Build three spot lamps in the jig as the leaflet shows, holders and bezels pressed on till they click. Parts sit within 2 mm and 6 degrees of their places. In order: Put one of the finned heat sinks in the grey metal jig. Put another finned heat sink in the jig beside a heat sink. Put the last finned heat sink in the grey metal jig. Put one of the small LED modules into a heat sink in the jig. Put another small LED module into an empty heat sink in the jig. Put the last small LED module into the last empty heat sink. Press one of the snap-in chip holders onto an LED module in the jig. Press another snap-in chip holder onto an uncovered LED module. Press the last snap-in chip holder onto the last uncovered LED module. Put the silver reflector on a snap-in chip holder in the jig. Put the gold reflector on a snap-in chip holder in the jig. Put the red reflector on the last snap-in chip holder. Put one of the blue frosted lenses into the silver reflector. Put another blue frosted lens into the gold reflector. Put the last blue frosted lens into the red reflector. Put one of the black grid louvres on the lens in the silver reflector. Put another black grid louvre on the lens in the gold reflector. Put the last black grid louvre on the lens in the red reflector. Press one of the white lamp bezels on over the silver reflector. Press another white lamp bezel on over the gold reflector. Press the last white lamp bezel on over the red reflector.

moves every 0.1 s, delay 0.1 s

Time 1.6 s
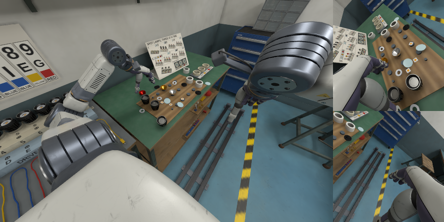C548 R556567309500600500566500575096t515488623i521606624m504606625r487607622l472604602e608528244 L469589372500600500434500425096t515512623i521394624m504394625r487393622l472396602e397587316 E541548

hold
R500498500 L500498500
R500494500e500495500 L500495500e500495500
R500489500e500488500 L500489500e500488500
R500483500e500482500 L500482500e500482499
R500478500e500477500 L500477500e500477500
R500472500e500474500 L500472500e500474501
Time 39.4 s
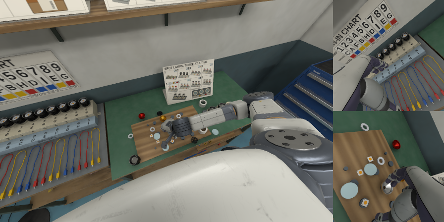C556 R498656312522597502424516563067t515506625i524588626m507588625r490540566l478539560e583593319 L355586269500600500538500407096t515512623i521394624m504394625r487393622l472396602e373584179 E478555

R446503466498483497500e438521511
R445502466498483497500e436517508
R445503466499483497500e435514504
R445503466499484498500e436512499
R446503467499485498500e438510495
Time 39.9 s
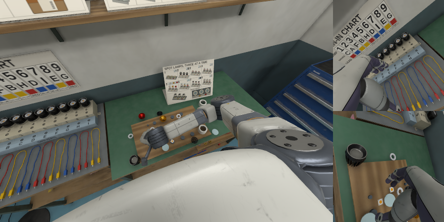C556 R475657297526596506411522540067t515506625i524588626m507588625r490540566l478539560e559601322 L355586269500600500538500407096t515512623i521394624m504394625r487393622l472396602e373584179 E478555

R448503467499486498500e441507492
R451504469499487498500e445506489
R460505474499490499500e456504488
R470507481499493500500
R483506489499496500500
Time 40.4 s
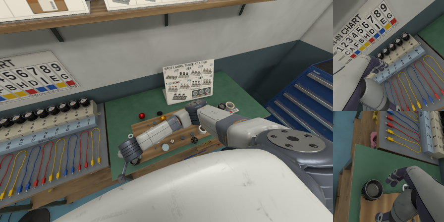C556 R451659283528595511405526520067t515506625i524588626m507588625r490540566l478539560e531604318 L355586269500600500538500407096t515512623i521394624m504394625r487393622l472396602e374584179 E478555

R492504495
hold
R500500500
hold
R501501500
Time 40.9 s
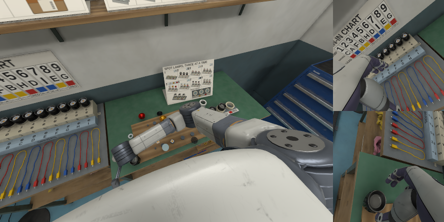C556 R446661280528595511405526516067t515506625i524588626m507588625r490540566l478539560e526605316 L355586269500600500538500407096t515512623i521394624m504394625r487393622l472396602e373584179 E478555

R503507501500499501500
R505514502
R507522503500500501500
R507525504
R507523503
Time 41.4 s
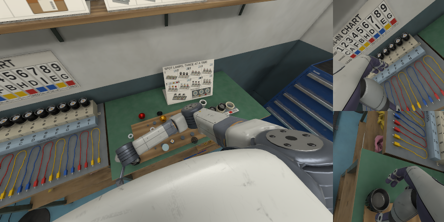C556 R449668280527596511404525516067t515506625i524588626m507588625r490540566l478539560e530607315 L355586269500600500538500407096t515512623i521394624m504394625r487393622l472396602e373584179 E478555

R505518502
R503511501
hold
hold
hold
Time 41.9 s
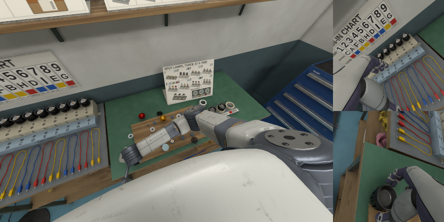C556 R450673281527596511404525516067t515506625i524588626m507588625r490540566l478539560e532609314 L355586269500600500538500407096t515512623i521394624m504394625r487393622l472396602e374584179 E478555

Rt500505500i500495500m500494500
Rt500511500i500489500m500488500
Rt500511500i500489500m500488500
Rt500509500i500495500m500495500
Rt501503500i499499500m500498500
Rt501511498i499495499m499495498r500500498l501501498
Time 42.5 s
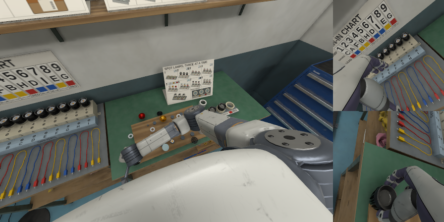C556 R450673281527596511404525516053t515512625i524580626m507580626r490540566l478539560e532609314 L355586269500600500538500407096t515512623i521394624m504394625r487393622l472396602e374584179 E478555

Rt501520497i499491499m499490498r500500497
Rt501522496i499490498m500490497r500500497l501500497
Rt501523496i499488498m500487497r500500497l501500497
Rr500500497
Rr500500497l500500498
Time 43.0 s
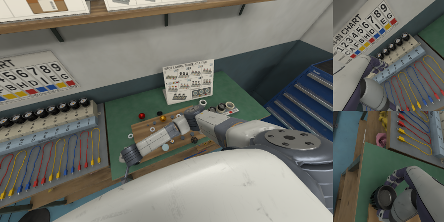C556 R450673281527596511404525516050t515513624i524578625m506579625r490540562l479539556e532609314 L355586269500600500538500407096t515512623i521394624m504394625r487393622l472396602e373584179 E478555

Rr500500497l500500498
hold
Rr500501497l500501498
R501496501
R503487502500501501500
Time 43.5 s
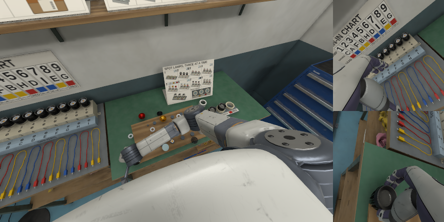C556 R450673281527596511404525516050t515513624i524578625m506578625r490540558l479540553e532609314 L355586269500600500538500407096t515512623i521394624m504394625r487393622l472396602e373584179 E478555

R510481506500503501500t501523496r499501499l500501499e509492510
R521481512500505501500
R534485520501508501500
R544489527501511502500r500502499l500501499
R551492530501513502500e555490510
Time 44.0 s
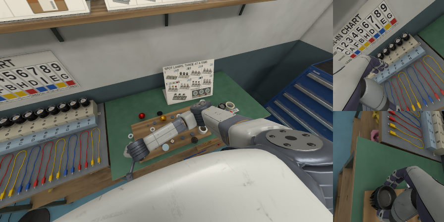C556 R462665288525596509406522525049t515513624i524578625m506578625r490542556l478542552e545605319 L355586269500600500538500407096t515512623i521394624m504394625r487393622l472396602e374584179 E478555

R552493531501514501500e557487507
R553493531502515501500e558485503
R552494531502516502500e558484499
R553494532502516502500
R552494532502516502500
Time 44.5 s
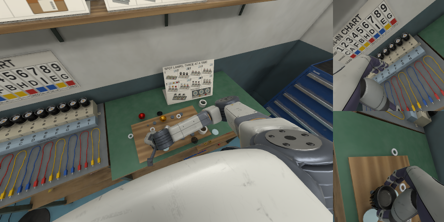C556 R484662301524597506413519546050t515513624i524578625m506578625r490543556l478542551e567600321 L355586269500600500538500407096t515512623i521394624m504394625r487393622l472396602e374584179 E478555

R552493532502517502500
R553494530501517502500
R553493531502518502500e550470485
R552494531502518502500
R552494531502518502500
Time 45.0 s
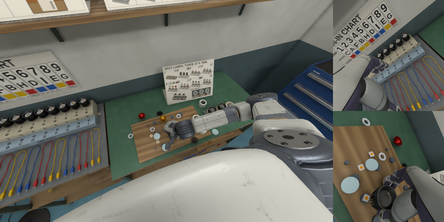C556 R509659316521598502429514569049t515513624i524578625m506578625r490543556l478542551e594589315 L355586269500600500538500407096t515512623i521394624m504394625r487393622l472396602e373584179 E478555

R553494532502518502500
R553493531502518502500t500523496
R553493532502519502500
R553493531502519502500
R553494531502519502500
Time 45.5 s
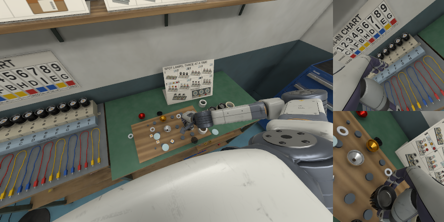C556 R534656331518598499453510588049t514513624i524578625m506578625r490543556l478542551e612574305 L355586269500600500538500407096t515512623i521394624m504394625r487393622l472396602e374584179 E478555

R553493531502518503500
R552494531502518503500
R553493531502518502500
R552493531502519502500
R553493531502519502500
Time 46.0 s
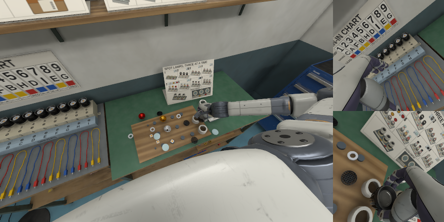C556 R559653346513599497481505598049t514513624i524578625m506578625r490543556l478542551e622561296 L355586269500600500538500407096t515512623i521394624m504394625r487393622l472396602e374584179 E478555

R553493531502518503500
R553494531502517502500
R553495531502517502500
R553497531502517502500
R553498532502517502500
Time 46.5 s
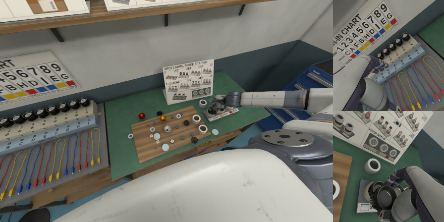C556 R584651361507600497510502599049t514513624i524578625m506578625r490543556l478542551e625553290 L355586269500600500538500407096t515512623i521394624m504394625r487393622l472396602e374584179 E478555

R553500531502516502500
R553500531502516502500
R552500530502515502500
R553501531502514502500
R550506529502513501500
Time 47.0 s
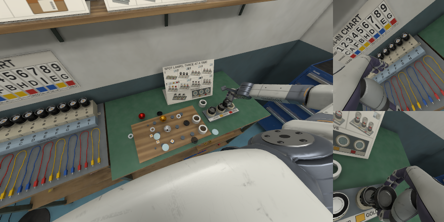C556 R609651376503600498536501593049t514513624i524578625m506578625r490543556l478542551e625554291 L355586269500600500538500407096t515512623i521394624m504394625r487393622l472396602e374584179 E478555

R544514526502512501500
R533519520501510501500e490517516
R523519514501507500500
R512513508501504500500
R505507502
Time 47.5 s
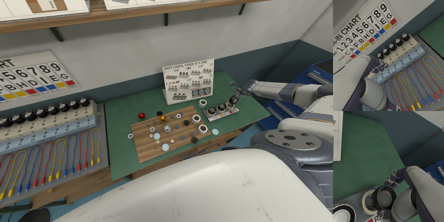C556 R626657386500600500550500586049t514513624i524578625m506578625r490543556l478542551e621560297 L355586268500600500538500407096t515512623i521394624m504394625r487393622l472396602e373584179 E478555

hold
hold
R500500500
hold
R500502500t502523496i498490499
R499509501497500500500
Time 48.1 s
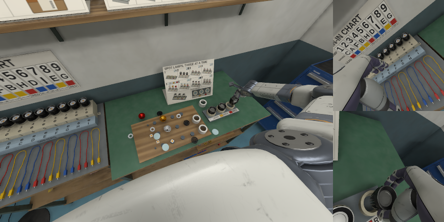C556 R627658387500600500551500586049t514513624i524578625m506578625r490543556l478542551e620562298 L355586269500600500538500407096t515512623i521394624m504394625r487393622l472396602e373584179 E478555

R499517502494500500500
R499523502
R500524501
R501520500
R500513500
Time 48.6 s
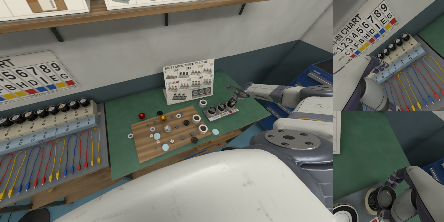C556 R626667387500600494551505586050t514513624i523578625m506578625r490543556l478542551e616568302 L355586268500600500538500407096t515512623i521394624m504394625r487393622l472396602e373584179 E478555

hold
hold
R500501500
hold
hold
Rt501512499i499495500m500494499
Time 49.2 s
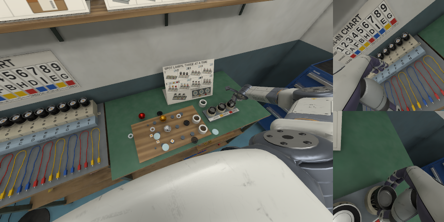C556 R626669387500600495551504586050t514513624i523578625m506578625r490543556l478542551e616569303 L355586269500600500538500407096t515512623i521394624m504394625r487393622l472396602e373584179 E478555

Rt499500500i500500501m500499500
R500500501t500498500i500502500m500502500
Rt500496500i500504500m500504500
R500499500t501494500i500507499m500507500r500499502l500499501
R500498500r500500504l501498505
R500493500t501498500r500499503l500499503
R500488500i500501500r500498506l501498505
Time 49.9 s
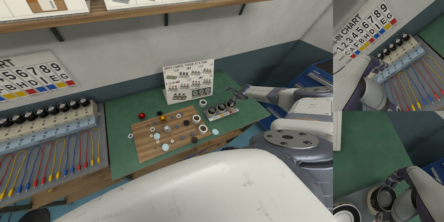C556 R626669387500600495551504586065t515506624i523586625m506586625r490542559l478540554e616569303 L355586269500600500538500407096t515512623i521394624m504394625r487393622l472396602e373584179 E478555

R500483500t500501500l501499504
R500481500t500501500r500501503l501499504
R500482500r500500502
R500485500r500500502
Rl500500501
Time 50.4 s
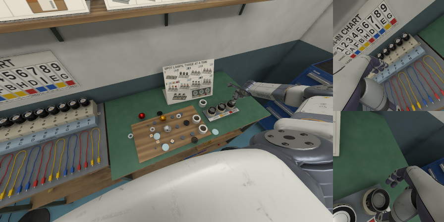C556 R626661387500600495551504586064t515507624i523586625m506586625r490541565l479539559e618565301 L355586269500600500538500407096t515512623i521394624m504394625r487393622l472396602e373584179 E478555

R500497500499500500500r500499501
hold
R500500500
hold
Ri500501500m500499500
Rt500496501i498506501m500489498
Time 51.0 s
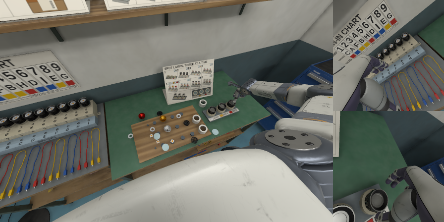C556 R626660387500600494551505586064t515507624i523586625m506586625r490540566l479539560e619564300 L355586269500600500538500407096t515512623i521394624m504394625r487393622l472396602e373584179 E478555

Rt500489500i495513500m499467479
Rt500484499i493515499m500461461
Rt500486498i494512498m501473459
hold
hold
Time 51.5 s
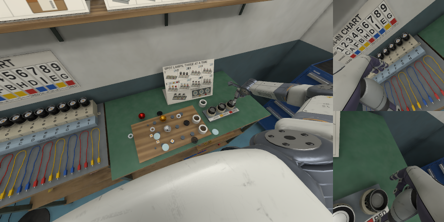C556 R626660387500600494551505586069t515490624i516605624m506544583r490540566l479539560e619564300 L355586269500600500538500407096t515512623i521394624m504394625r487393622l472396602e373584179 E478555

Rm500500495
Rm500501496
hold
hold
R498500499t501502501i500499501m500500499
R491500496500499500500t500516501i499488501
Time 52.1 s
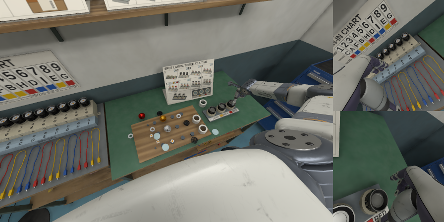C556 R626660387501600494551505586071t515488623i515604624m506544575r490540566l479539560e619564300 L355586269500600500538500407096t515512623i521394624m504394625r487393622l472396602e373584179 E478555

R480499492500498501500i500489501
R467498486501496502500t500511500i500487500
R456498481501494503500i500488500
R448498477501492504500i500488500
R444498476500491504500t500502498i500488500
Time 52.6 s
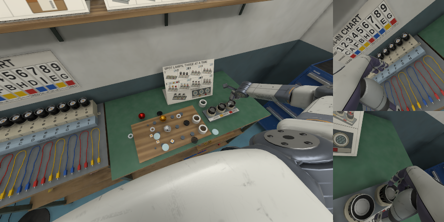C556 R610659380498600495545505589044t515504625i515583625m506544574r490540566l479539560e622560296 L355586269500600500538500407096t515512623i521394624m504394625r487393622l472396602e373584179 E478555

R442499475500490504500t500510500i500488500
R442499476500490504500t500512500i500488500
R443500475500490505500t500511500i500489500
R442501475500490506500t500510500i500495500
R443501476501490505500t500510500i500496500
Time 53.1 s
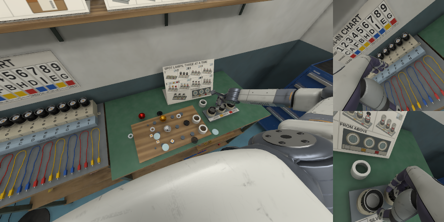C556 R585659369492600495531507595023t515517624i515567626m506544574r490540566l479539560e623559295 L355586269500600500538500407096t515512623i521394624m504394625r487393622l472396602e373584179 E478555

R442502476501489505500t500511500
R442502476501489505500t500502499i500495499e494509508
R443503475500489506500t500507498i501490497m500500498r500501498l500500498e492510510
R442504475500488506500t500503499i500497499m500499500r500501500l501500500e490513512
R443505475500488505500t501510498i501493498m500500499r500500499l500500499
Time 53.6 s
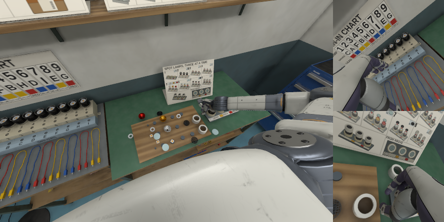C556 R558660357485599494513508599008t515528623i516558624m506544573r490540565l479539559e621563298 L355586269500600500538500407096t515512623i521394624m504394625r487393622l472396602e373584179 E478555

R442506476501488505500t502515496i502489496m500500497r500500497l500500497
R443506476501489505500t502517495i503486494m500500497l501500497
R444507476501489505500t499493503i498511503m500500502r500500502l500500502
R443508475500489505500m500500502r500500502l500500502
R443508475500489505500m500500502r500500502l500500502e476527515
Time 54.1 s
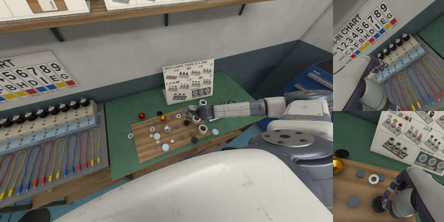C556 R528663344478597492491507599004t516533624i516560624m506544573r490540565l479539559e612576305 L355586269500600500538500407096t515512623i521394624m504394625r487393622l472396602e373584179 E478555

R442509476500489505500m500500501r500500501l500500501e474527515
R443509476501490505500e471529514
R444510477501490505500e469531512
R443509476501491505500e467531511
R443510476501491504500e464531509
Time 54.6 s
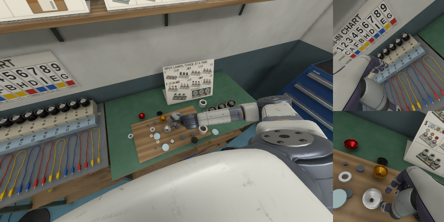C556 R500667333472595488474504597009t515529625i515564625m506544574r490540566l478539560e598590311 L355586269500600500538500407096t515512623i521394624m504394625r487393622l472396602e373584179 E478555

R447510477500492504500e463528507
R452510479500493503500
R462508484500495502500
R473506488501496502500
R486503495
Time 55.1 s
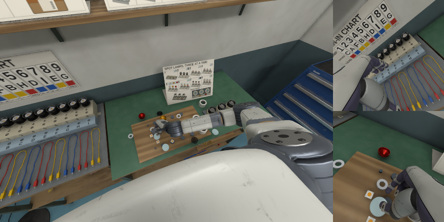C556 R480671324470594486465503593009t515529625i515564625m506544574r490540566l478539560e585600313 L355586269500600500538500407096t515512623i521394624m504394625r487393622l472396602e374584179 E478555

hold
hold
hold
hold
R493504499
R487509499
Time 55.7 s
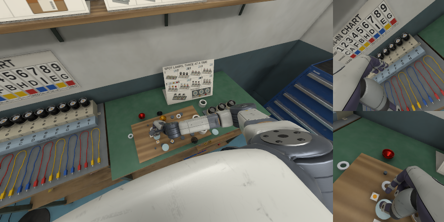C556 R478672323469594486463502593009t515529625i515564625m506544574r490540566l478539560e582602313 L355586269500600500538500407096t515512623i521394624m504394625r487393622l472396602e373584179 E478555

R484515498
R488517499500499500500
R493515499e490505500
R497510500
R499505500
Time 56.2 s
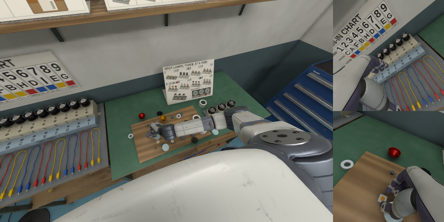C556 R472678323469594485463502593009t515529625i515564625m506544574r490540566l478539560e576606312 L355586269500600500538500407096t515512623i521394624m504394625r487393622l472396602e374584179 E478555

hold
hold
hold
Rt500507500i501496501
hold
Rt500507500i501494500
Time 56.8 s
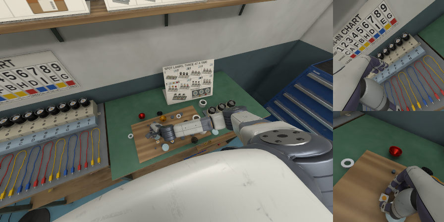C556 R472679323469594486462502593008t515531625i515563626m506544574r490540566l478539560e576606312 L355586269500600500538500407096t515512623i521394624m504394625r487393622l472396602e374584179 E478555

Rt500503499i500496499
Rt500506498i500493498m500500498r500500498l501500498
Rm500500497r500500497
Rt500507498i501493498m500500497l501500497
Rm500500497r500500497
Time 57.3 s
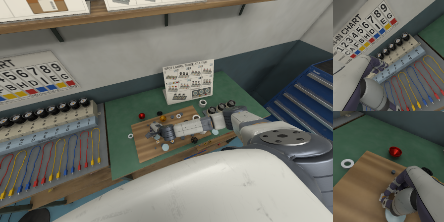C556 R472679323469594486463502593000t516539624i516556625m506544572r490540563l479539558e576606312 L355586269500600500538500407096t515512623i521394624m504394625r487393622l472396602e374584179 E478555

Rm500500497r500500497l500500498
Rt500503499m500500497l500501498
Rm500500497r500501498
Rl500501499
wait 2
R501498500
R502494500
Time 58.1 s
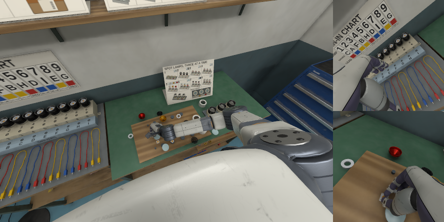C556 R472679323469594486463502593000t516539624i516556625m507544567r490541560l479540554e576606312 L355586269500600500538500407096t515512623i521394624m504394625r487393622l472396602e374584179 E478555

R504486502500502500500t500502499l500500499
R509480504500504500500t500502500i500498500
R523480509500508500500m500500501l500500501
R538483514500513500500i500498499r499500501e530485496
R550485519500517500500
